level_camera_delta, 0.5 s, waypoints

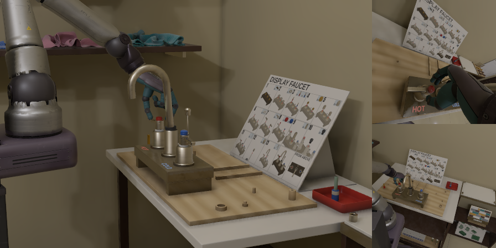R -78 306 1614, 0 100 0, 100 0 -7, 36, tips 15 21 124, 23 72 125, 6 72 125, -10 40 66, -21 39 60. Base. Camera 479, 0 20 98, 100 0 0

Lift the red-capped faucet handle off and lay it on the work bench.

R500525499500500500483t500508500i500490500m500490500r500500500l500500500 B500500500
